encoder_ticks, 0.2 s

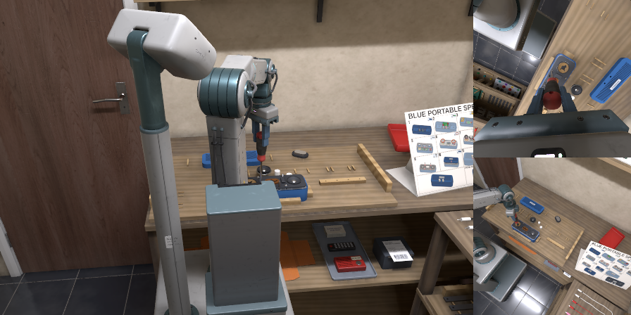R joints 22 -11 1 117 0 73 37, 354 -112 260, 1 -2 -100, 84 54 0, 31. Torso joints 412. Base. Camera -734 58 820, 87 -7 -49, -10 -99 -2
2297,1924,2063,3376,2043,2882,2465,31,412,0,0,2048

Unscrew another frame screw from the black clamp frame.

2254,1923,2023,3382,2038,2876,2134,0,412,0,0,2048
